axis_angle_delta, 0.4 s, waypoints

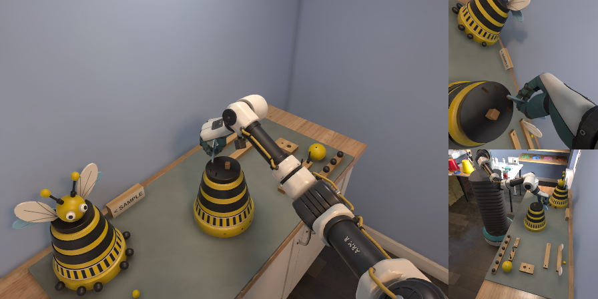R 514 -666 258, 12 -25 -96, 97 24 5, 0, tips 16 38 124, 25 53 125, 7 52 125, -10 43 56, -22 42 51. Base. Camera 186 83 928, 28 -72 -63, -94 -35 -1

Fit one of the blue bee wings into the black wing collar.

position: 0.0 0.0 -0.9; rotation: 0.80 0.52 0.30 0.1; gripper: 0.0; thumb: 0.1 1.9 -0.7; index: -0.3 -0.9 -0.4; middle: -0.2 -1.0 -0.5; ring: 0.0 0.0 0.0; little: 0.0 0.0 0.0
base: 0.0 0.0 0.0
